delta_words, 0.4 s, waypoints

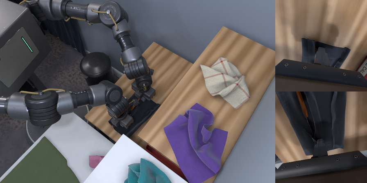R -100 1029 369, 1 100 -1, 77 -1 -63, 0. L 2 1029 504, 0 100 0, 77 0 -64, 0. Base. Camera 1842, -2 88 47, 100 3 0

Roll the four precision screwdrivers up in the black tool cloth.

R left 16 down 2 away 12 tipaway 0 open 4 L left 17 down 2 away 14 tipaway 0 open 4 B500500500
